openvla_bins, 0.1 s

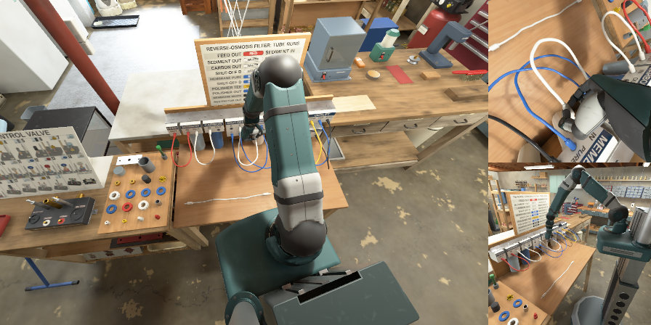R 60 -127 981, 55 15 82, -80 38 47, 3, tips 19 33 108, 18 56 108, 6 44 63. Base. Head -18 58. Camera 980, 0 -53 -85

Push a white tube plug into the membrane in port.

127 123 135 127 126 123 0 128 128 128 128 128 128 128 128 128 128 128 128 128 128
